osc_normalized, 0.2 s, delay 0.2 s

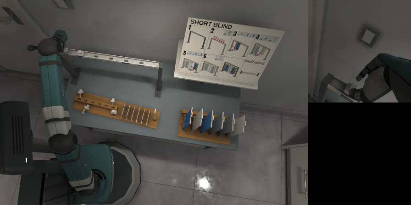R -43 654 402, -25 7 -97, 20 98 2, 12, tips 15 28 124, 15 66 125, 6 43 72. Base. Camera 375 97 1316, 2 27 -96, 100 -3 1

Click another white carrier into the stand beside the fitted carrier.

[0.000, 0.000, 0.000, 0.000, 0.000, 0.000, 0.96, 0.001, 0.013, 0.000, 0.005, -0.026, 0.001, 0.000, 0.000, 0.000, 0.000, 0.000, 0.000]
